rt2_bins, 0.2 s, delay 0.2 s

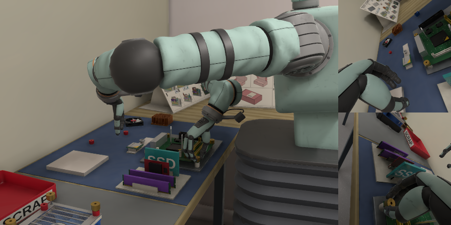R 291 21 38, -1 0 -100, 77 64 0, 10, tips 11 27 104, 21 49 104, 5 50 105. L 497 99 130, 0 0 -100, -35 94 0, 28, tips 13 -19 105, 20 -60 106, 6 -59 105. Base. Camera 82 979 449, 28 -92 -27, -96 -29 0

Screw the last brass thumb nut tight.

0 128 128 128 128 128 128 193 128 125 128 128 130 128 128 131 128 128 128 128 128 128 128 166 128 128 128 128 128 128 128 128 128 128 128 128
